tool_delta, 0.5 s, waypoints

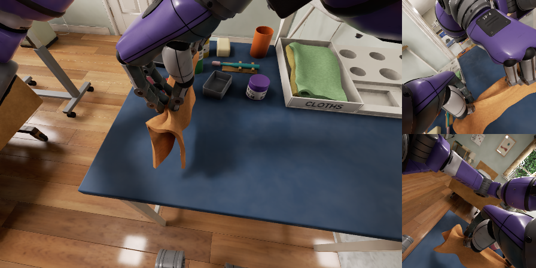R -48 183 176, 1 100 0, -99 1 14, 1, tips 15 38 124, 21 56 126, 4 54 125, -12 49 122. L -29 181 307, 1 100 0, -99 0 14, 3, tips 16 -38 123, 21 -56 125, 4 -56 125, -13 -51 122. Base. Head 8 56. Camera 355, 0 83 56, 100 0 0

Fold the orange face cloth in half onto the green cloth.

R500500500500500500499t501514495i499490496m500497499r500500500 L500500500500500500497t500489496i499509497m500502499r500500500 B509480500 E500499
